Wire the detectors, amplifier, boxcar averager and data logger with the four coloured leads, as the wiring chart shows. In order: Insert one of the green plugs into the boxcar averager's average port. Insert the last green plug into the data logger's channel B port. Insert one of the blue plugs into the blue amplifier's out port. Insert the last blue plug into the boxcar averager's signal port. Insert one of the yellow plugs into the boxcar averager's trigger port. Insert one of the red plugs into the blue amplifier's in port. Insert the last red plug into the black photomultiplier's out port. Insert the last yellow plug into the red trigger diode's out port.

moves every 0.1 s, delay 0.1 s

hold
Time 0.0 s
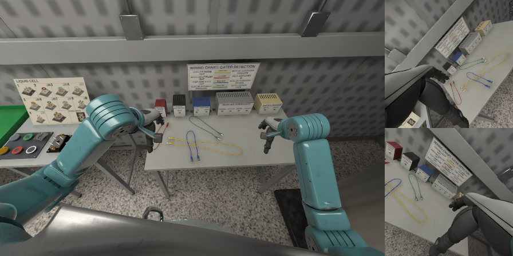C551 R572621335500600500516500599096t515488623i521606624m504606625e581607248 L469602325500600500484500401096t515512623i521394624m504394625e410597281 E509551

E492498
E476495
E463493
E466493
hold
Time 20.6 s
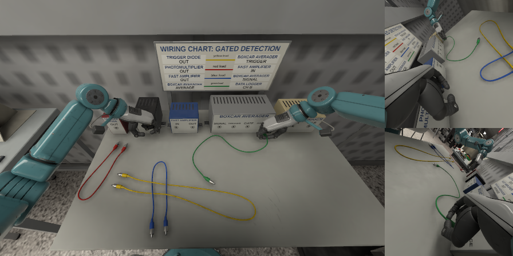C549 R575620340500600507400500505000t517537606i520553609m506545563e618545277 L458611337500600500405500469007t517469606i518437607m506456574e402586275 E500549

hold
hold
hold
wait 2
R500500504502502500500
R499500507503505500500
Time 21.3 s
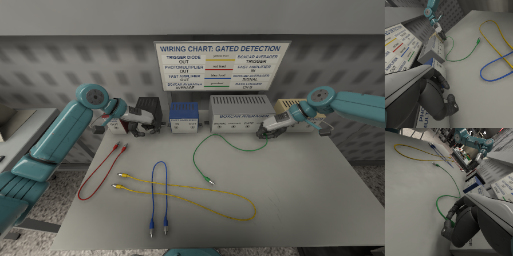C549 R575620341500600508400500506000t517537606i520553609m506545563e619545277 L458611337500600500405500469007t517469606i518437607m506456574e402586275 E500549

R499500508503506500500
R500500507503505499500
R500500506
R500499506
R500500506
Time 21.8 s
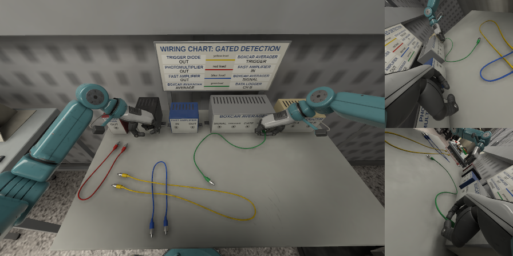C549 R574620345502599512401500513000t517537606i520553609m506545563e618545277 L458611337500600500405500469007t517469606i518437607m506456574e402586275 E500549

R500500506
Rt500506498i500495497
Rt500507497i500494496
Ri501493496
Rt501508496i502492495
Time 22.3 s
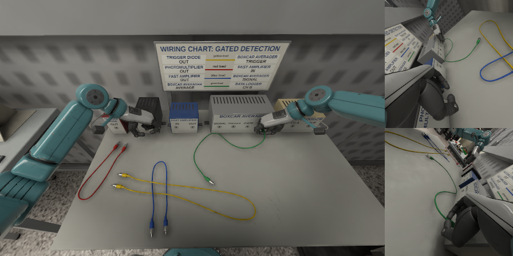C549 R574621346502599512401500512000t517537606i519553609m506545563e618545278 L458611338500600500405500469007t517469606i518437607m506456574e402586275 E500549

Rt501509496i502491495
Rt501509495i501491494
R500499503t501511494i501489493
R500499506t501517490i501485489e497497503
R500498509t501518489i502483488e494497508
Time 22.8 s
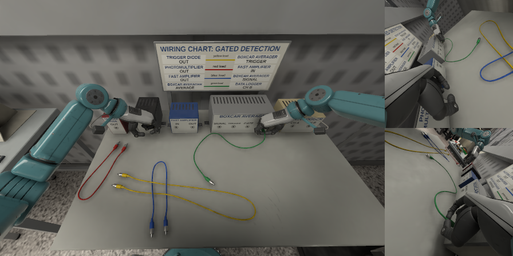C549 R574621346502599511401500512000t518538606i519553609m506545563e617545279 L458611337500600500405500469007t517469606i518437607m506456574e402586275 E500549

R501497512t502518489i504483487
R501497513
R500497511
hold
R500497509
hold
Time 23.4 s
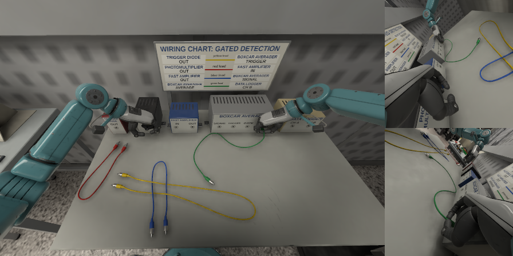C549 R574621348502599511401500512000t518538606i519553608m506545563e616545281 L458610338500600500405500469007t517469606i518437607m506456574e402586275 E500549

hold
R500497505
R500497502
R500497500
R500497499
R500498499
R500498499
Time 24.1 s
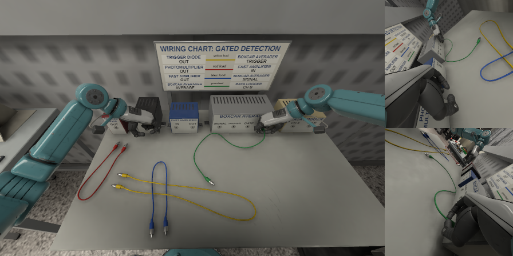C549 R575620347502599512401500513000t517538606i519553608m506545563e617544279 L458611337500600500405500469007t517469606i518437607m506456574e402586275 E500549

hold
hold
R500499498t503516490i503485489m500499501 L498500493
R500499497t502507495i502494494m500499504 L496500488
R500499495t501496501i499505498m500499508 L495500486
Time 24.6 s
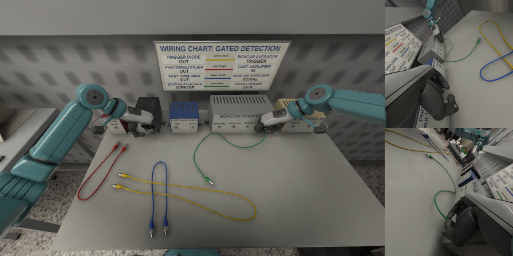C549 R575620346502599512401500513000t517538606i519553608m506545564e617544278 L458611335500600500405500469007t517469606i518437607m506456574e400587273 E500549

R499499494t501493501i498509500m500501507 L497500488
R500500494t501492501i497510500m500500506 L498500493
R500500496t500495500i498506500m500500502
R500498496i500502500m500500502
R501493496t500501500i500499500m500500501
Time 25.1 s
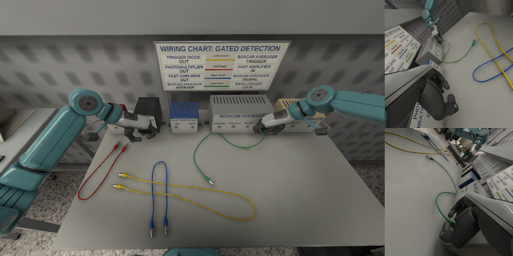C549 R574620344502599512401500513008t518531606i518563607m506544572e619544277 L456611332500600500405500469007t517469606i518437607m506456574e398587270 E500549

R500487493t500501500
R500482490500502500500m500499501
R500483486500509500500
R498486482499517500500
R491491482499522500500e513484479
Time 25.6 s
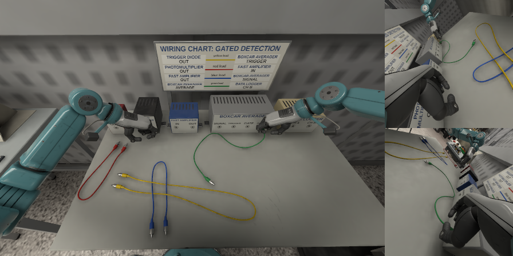C549 R575612339503599512402501522006t518532606i518563608m506543574e625538269 L456611332500600500405500469007t517469606i518437607m506456574e399587270 E500549

R483495484500524500500e507482487
R478498486500524501500e503485493
R477499489500523501500e500493499
R477501491499522501500e498502504
R475501492499522501500e497512506
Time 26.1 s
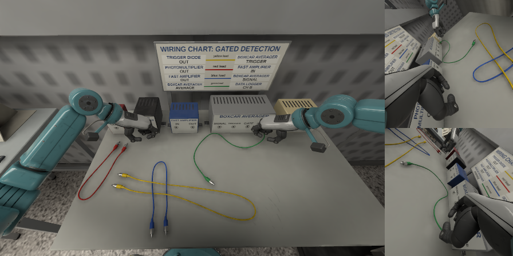C549 R565610331508599509420501560006t518532606i518563608m506543574e626533266 L456611332500600500405500469007t517469606i518437607m506456574e399588271 E500549

R472501492500525500500e494518511
R469500491501528500500
R464501489501531501500
R459500487501533501500
R457500484501534501500
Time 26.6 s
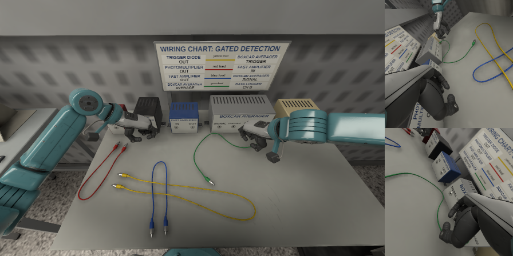C549 R548611325511599504459501591006t518532606i518563608m506543574e617542279 L456611332500600500405500469007t517469606i518437607m506456574e399587270 E500549

R457501483501535501500e443515549
R458502481500535500500e433512546
R460503478499534500500e429513537
R464505474500534500500e430509528
R470507472500533500500e432504519
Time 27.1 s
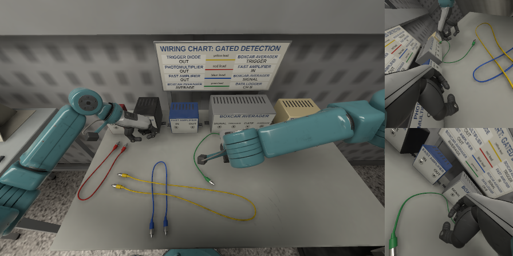C549 R525612314510599498521500598006t518532606i518563608m506543574e583549301 L456611332500600500405500469007t517469606i518437607m506456574e399587271 E500549

R475509475500529500500e442500511
R480510479500525500500e452501505
R485510484500520500500e464499503
R489508489500515500500e474497501
R494504495500508500500e486497500
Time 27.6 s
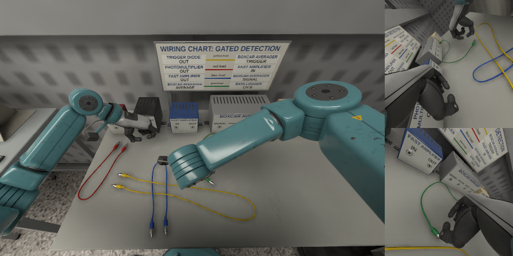C549 R514617303508599494563500578006t518532606i518563608m506543574e559549304 L456611332500600500405500469007t517469606i518437607m506456574e399587270 E500549

hold
hold
hold
R500500500
hold
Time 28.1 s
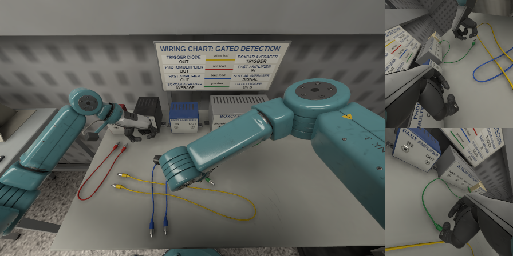C549 R513618302508599493566500575006t518532606i518563608m506543574e558549304 L456611332500600500405500469007t517469606i518437607m506456574e399587271 E500549

hold
R500510500
R501519500
R501522500500501501500
R501520500
R501517500
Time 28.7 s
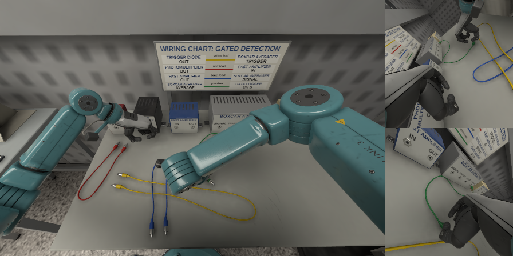C549 R513625302507600493567500575006t518532606i518563608m506543574e558554303 L456611332500600500405500469007t517469606i518437607m506456574e399587270 E500549

R500514500
R500510500
R500507500
hold
hold
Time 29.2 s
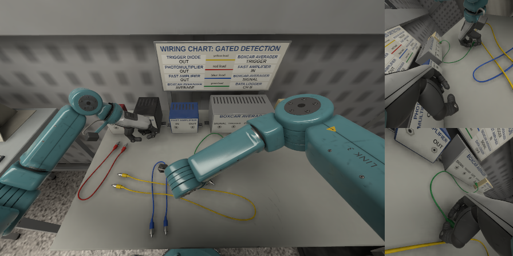C549 R513631302507600494567500574006t518532606i518562607m506543574e557557303 L456611332500600500405500469007t517469606i518437607m506456574e399587271 E500549

hold
Rt500502500i500498501
Rt500504500i500496501
hold
Rt500503500i501495501
Rt500502500i501495500
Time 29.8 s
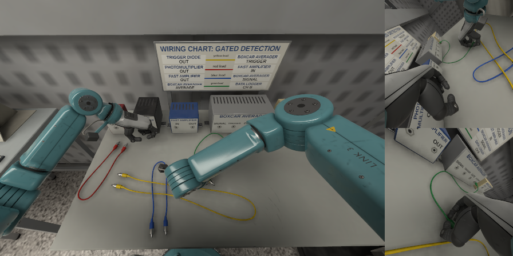C549 R513631302507600494567500574001t518535606i518558608m506543574e557557303 L456611332500600500405500469007t517469606i518437607m506456574e399587271 E500549

Rt500502500i501495500
Rt500500499i500495500
Ri500499499
Rt501505497i501495497m500500497
Rt501509496i501492496
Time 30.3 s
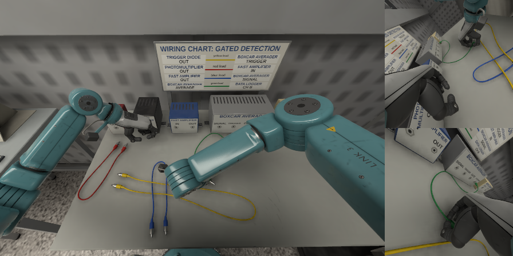C549 R513631302507600494567500574000t518536606i519554607m506543573e557557303 L456611332500600500405500469007t517469606i518437607m506456574e399587271 E500549

Ri501493497m500500497
R500494500m500500497e499493502
R500485500t501508496i501493496m500500497
R500476500t501507497i501494497m500500497
R500471500t501504498i501496498m500500497
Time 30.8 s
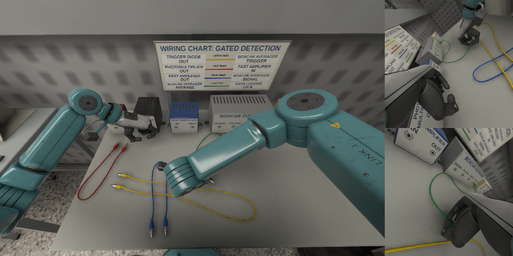C549 R513625302507600494567500575000t518537606i519553607m507544568e558553303 L456611332500600500405500469007t517469606i518437607m506456574e399587270 E500549

R500472499500500499500t501503499i501497499m500500497e500477503
R500476499m500500497e496473503
R500486499m500501498e498481502
Rt500504498m500501498
hold
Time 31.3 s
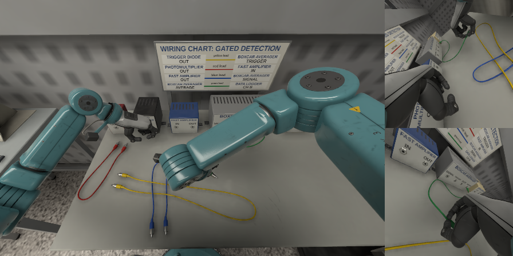C549 R513615302508600494567500575000t518536606i520553608m507544564e557544304 L456611332500600500405500469007t517469606i518437607m506456574e399587270 E500549

hold
hold
hold
B500496500
B503484500
B506469500
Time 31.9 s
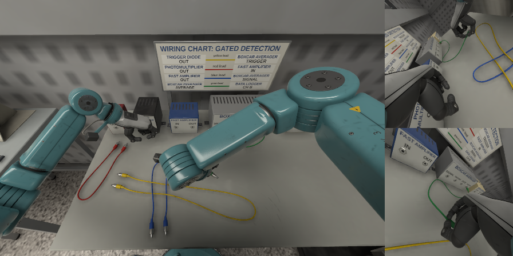C549 R513615302508599494567499575000t517536606i520553608m507545563e559544305 L457611332500600500405500469007t517469606i518437607m506456574e401587271 E500549

B509456501
B510450501
B510451501
B508459500
B505472500
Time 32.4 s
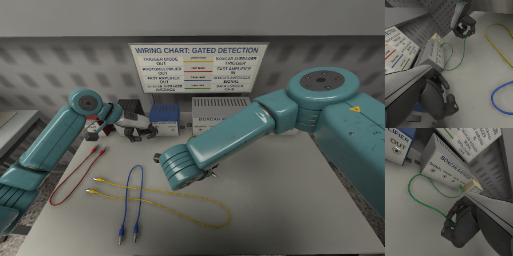C549 R513615302508600494567500575000t517536606i520553608m507545563e559544305 L456611332500600500405500469007t517469606i518437607m506456574e400587271 E500549

B502488500
hold
hold
L500500500
hold
